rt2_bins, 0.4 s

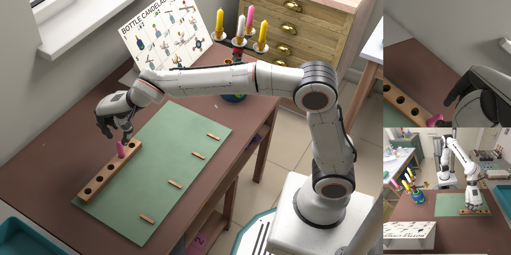R 717 121 915, 0 1 -100, 100 -9 0, 18, tips 21 39 176, 22 95 178, 9 61 105, -14 57 94, -30 56 84. Camera 188 834 1934, 24 -62 -75, -93 -37 1

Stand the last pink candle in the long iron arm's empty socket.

0 128 126 120 128 128 128 223 128 128 128 128 128 128 128 128 128 128 128 128 128 128 128
